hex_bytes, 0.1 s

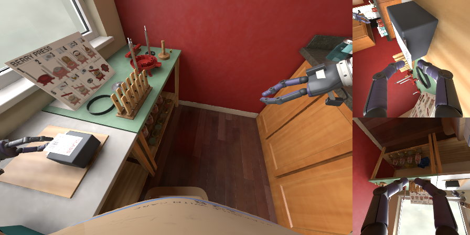R 302 265 299, -51 77 38, -56 4 -83, 13, tips 0 -15 146, 0 15 147. L -502 427 213, 83 33 45, -40 91 7, 27, tips 0 22 146, 0 -22 147. Base. Head 0 52. Camera 1312, 0 79 62, 100 0 0

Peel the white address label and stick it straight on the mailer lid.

800800800800800800E488008008008008008008187F7818800800800C8F800800800800800800800800800800800
